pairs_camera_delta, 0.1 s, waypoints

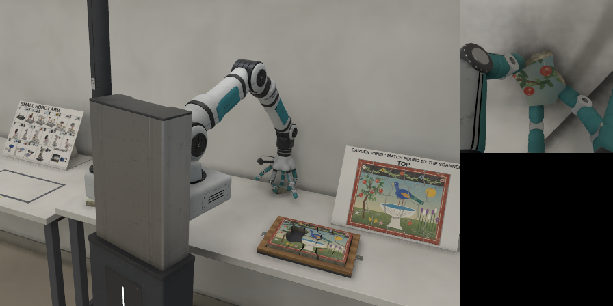R 216 147 1788, -5 94 33, 75 -18 64, 49, tips 0 -32 146, 110 -36 132, 19 26 146, -19 26 146, -110 -36 132. Base. Camera 746, 5 -94 -33

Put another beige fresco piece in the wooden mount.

position x=+2 y=-15 z=-6 grip=-15 thumb thumb_x=+0 thumb_y=+9 thumb_z=-2 index index_x=-8 index_y=+3 index_z=+6 middle middle_x=-5 middle_y=-6 middle_z=-2 ring ring_x=+5 ring_y=-6 ring_z=-2 little little_x=+9 little_y=+3 little_z=+7 | base forward=+0 left=+0 turn_left=+0.0
